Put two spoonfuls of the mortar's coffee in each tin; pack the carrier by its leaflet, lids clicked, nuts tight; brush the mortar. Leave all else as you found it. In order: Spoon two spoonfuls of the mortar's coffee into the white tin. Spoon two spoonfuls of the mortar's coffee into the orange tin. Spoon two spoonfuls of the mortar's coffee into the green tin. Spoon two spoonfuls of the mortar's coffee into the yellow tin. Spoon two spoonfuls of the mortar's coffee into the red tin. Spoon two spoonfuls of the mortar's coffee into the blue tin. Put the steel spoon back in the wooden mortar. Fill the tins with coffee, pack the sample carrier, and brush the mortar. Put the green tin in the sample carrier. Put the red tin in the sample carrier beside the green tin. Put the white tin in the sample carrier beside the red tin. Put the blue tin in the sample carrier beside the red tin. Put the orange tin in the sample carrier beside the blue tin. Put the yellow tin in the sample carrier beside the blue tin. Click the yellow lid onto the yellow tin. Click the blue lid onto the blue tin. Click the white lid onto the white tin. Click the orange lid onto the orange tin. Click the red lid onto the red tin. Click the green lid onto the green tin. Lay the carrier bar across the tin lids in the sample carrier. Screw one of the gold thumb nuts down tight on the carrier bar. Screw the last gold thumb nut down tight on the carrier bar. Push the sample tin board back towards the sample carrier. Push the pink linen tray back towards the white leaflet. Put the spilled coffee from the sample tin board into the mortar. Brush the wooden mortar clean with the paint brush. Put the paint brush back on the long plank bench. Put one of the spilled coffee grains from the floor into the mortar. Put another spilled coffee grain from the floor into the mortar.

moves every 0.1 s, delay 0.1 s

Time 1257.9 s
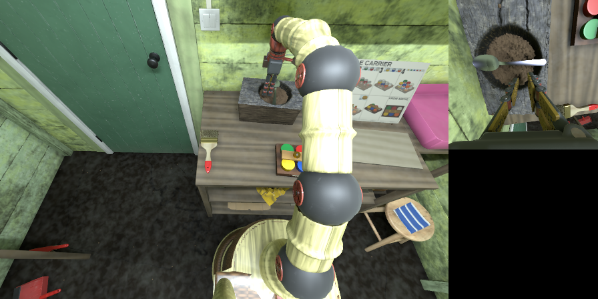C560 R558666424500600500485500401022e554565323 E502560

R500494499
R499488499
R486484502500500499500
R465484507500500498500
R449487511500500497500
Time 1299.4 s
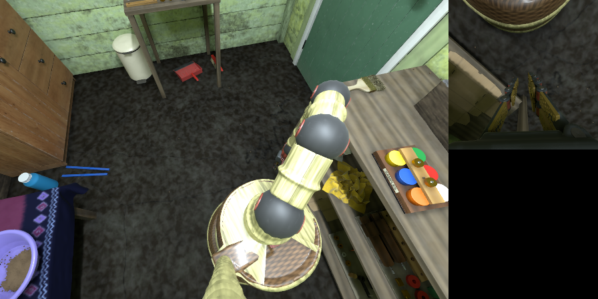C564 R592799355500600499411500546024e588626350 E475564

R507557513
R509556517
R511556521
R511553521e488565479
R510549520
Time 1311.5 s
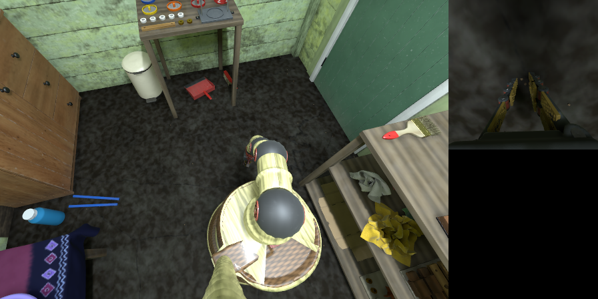C564 R553870390500600500402500520028e548706346 E475564

R500501500500500500490
hold
R500501499501500500481
hold
hold
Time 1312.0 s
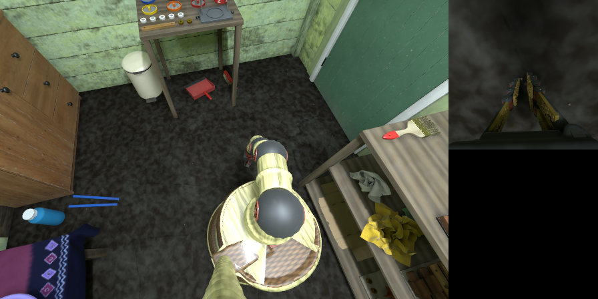C564 R553870391500600500402500520018e548706346 E475564

hold
hold
hold
R500497500
R500491499500499500500
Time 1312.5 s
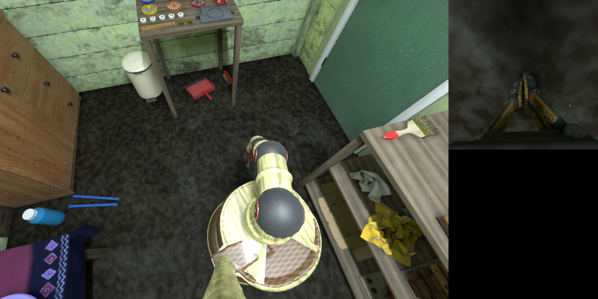C564 R553871390500600500402500520002e548706346 E475564

R500482498
R500471494
R499462488
R499456484
R499452482499499500500
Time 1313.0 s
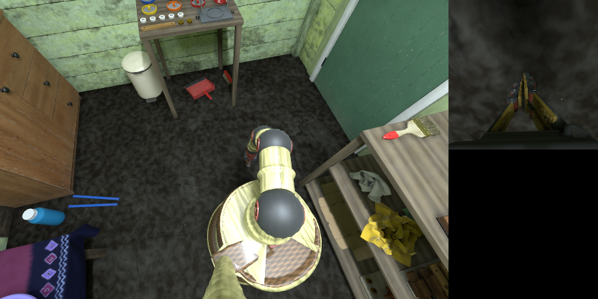C565 R553857386500600501402500519002e549691352 E475564

R500449481
R500445481499499500500
R501441482
R506438486
R511436491
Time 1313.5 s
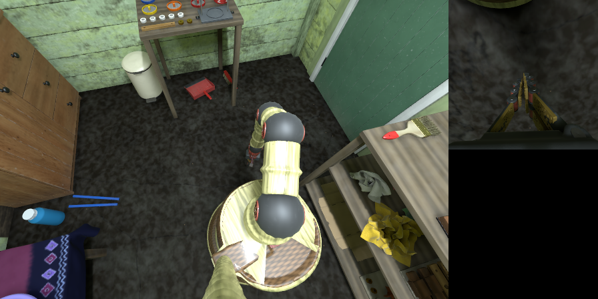C564 R554824376500600502402500518002e551652359 E475564

R515436494498502501500
R519436496498504501500
R523437497499504500500
R525438497499504500500
R527439495499505500500
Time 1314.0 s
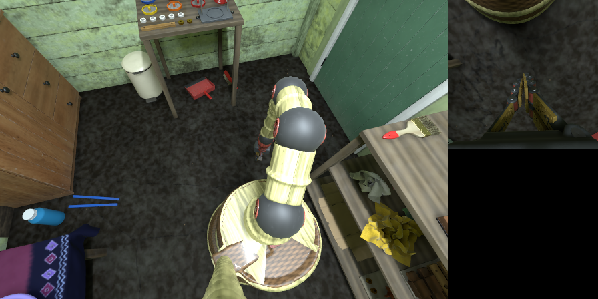C564 R563794374500600501403500523002e558624356 E475564

R529439495499505500500
R530440494499505500500
R531441493499506500500
R533442490499507500500
R534442489499507500500
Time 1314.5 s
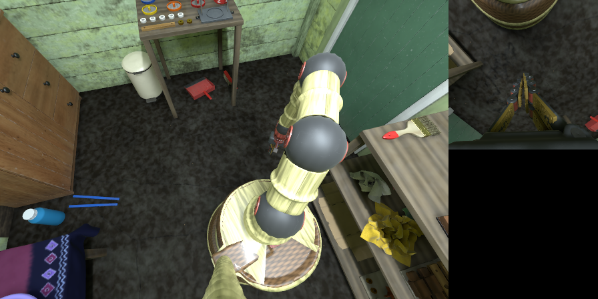C564 R581759370500600501406499534002e570589341 E475564

R534442488499507500500
R534443487498507500500
R535444486498508500500
R535444484499508500500
R535444482499508500500
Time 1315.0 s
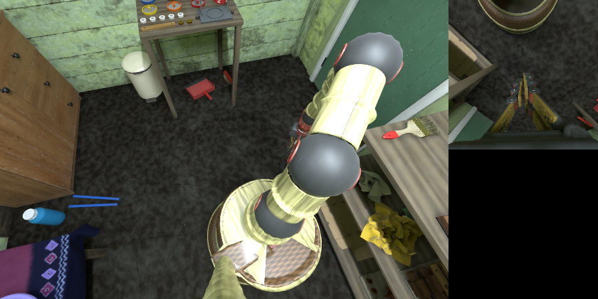C564 R599729362499600501412499547002e575565322 E475564

R535445480499509499500
R536446479499510499500
R535446478499510500500
R535446476498510500500
R534447474498510500500
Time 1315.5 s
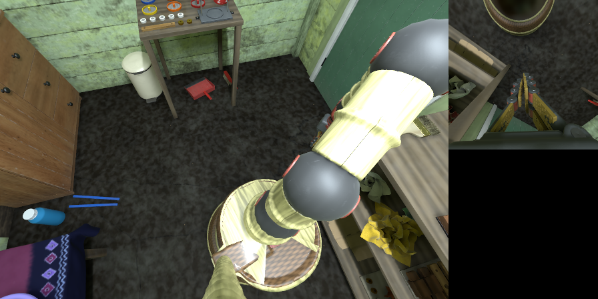C564 R618700351500600501421499562002e574549301 E475564

R534447472499510500500
R533447470499510500500
R532446471499510500500
R532446474499510500500
R534446477499510500500
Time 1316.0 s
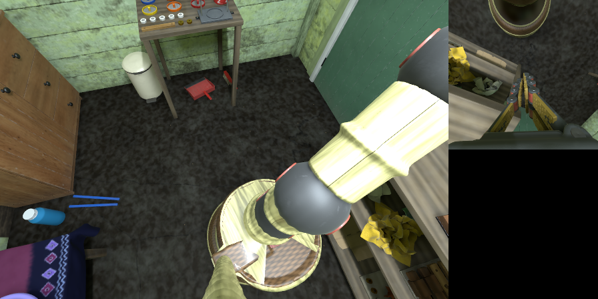C564 R633675337499600501433498574002e569540288 E475564

R538447480499509500500
R543449483498509500500
R546452485498509500500
R550456486499508500500
R553459487500508499500
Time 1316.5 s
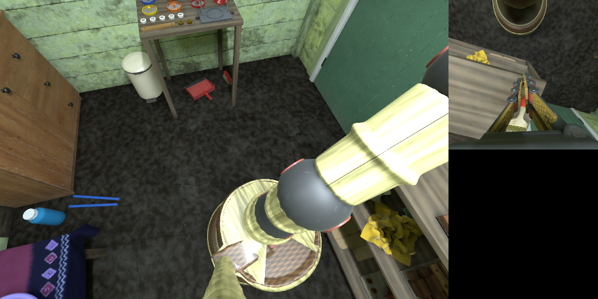C564 R658646327499600501448499585002e573537282 E475564

R556463487499508499500
R558466487499508499500
R561471487500507499500
R562475486500507499500
R562480484501507496500
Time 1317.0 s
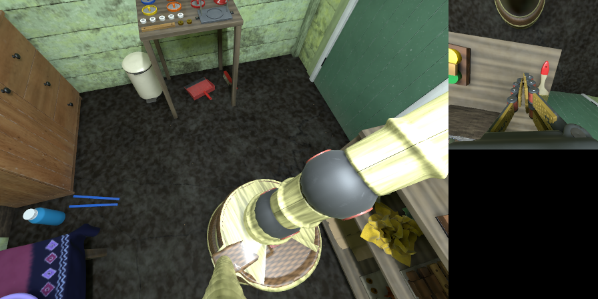C564 R689630320499600501460499592002e592543284 E475564

R562484484502507492500
R562489483503507490500
R563494482503506489500
R563497481503506488500
R563498481503506488500
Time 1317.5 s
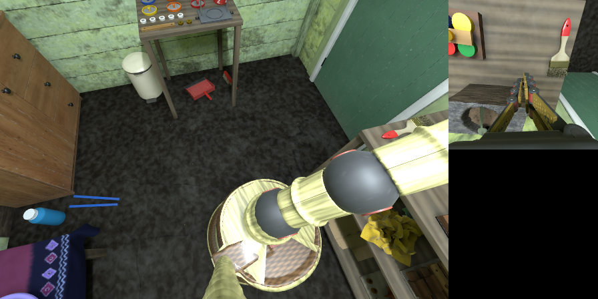C564 R722626310515599505472500596002e610554282 E475564

R562498480503505488500
R562498480503505488500
R562498480503505487500
R561499480502505487500
R557500483502504488500
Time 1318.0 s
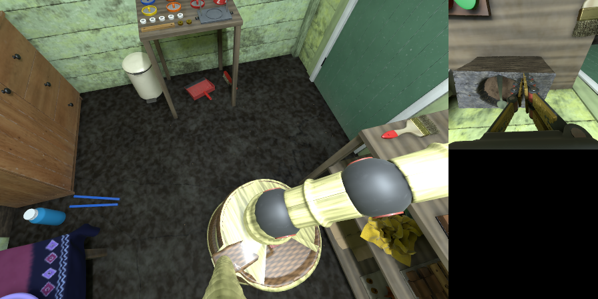C564 R756626299535593507480500598002e628572279 E475564

R551503486502503489500
R536506492501502491500
R521507497501501494500
R509502501
hold
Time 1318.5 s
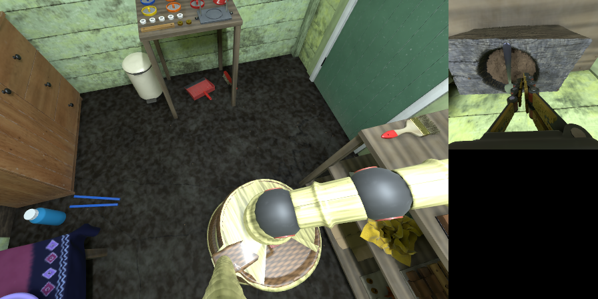C564 R773629295545589508483499599002e639589278 E475564

hold
hold
R497499500500500499500
hold
R497498500500500499522
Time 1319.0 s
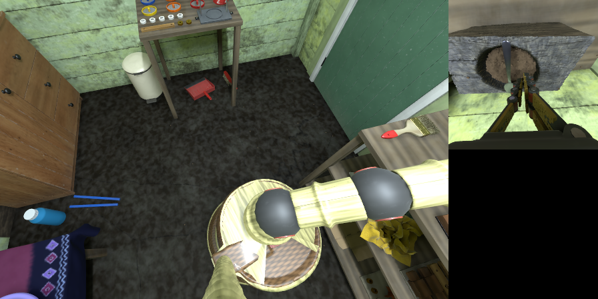C564 R773629295546588508483499599002e639589278 E475564

hold
hold
hold
hold
hold
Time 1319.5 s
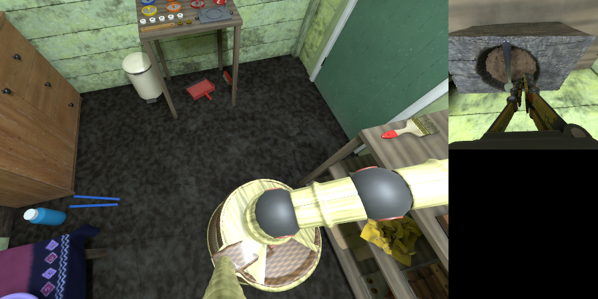C564 R774629295547588508483499599009e638588278 E475564

hold
hold
hold
hold
hold
